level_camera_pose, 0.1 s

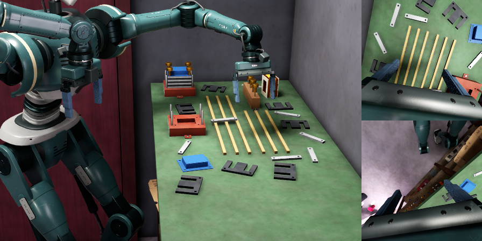R -260 572 1439, 0 100 0, 52 0 86, 110. L 250 679 1789, 9 96 -26, -99 5 -13, 110. Base. Camera 1623, 0 39 92, 100 0 0
R435643610500600500552500586110 L562670697509596474401505487110 B500500500

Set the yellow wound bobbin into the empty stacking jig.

L579672721522595478419505441110
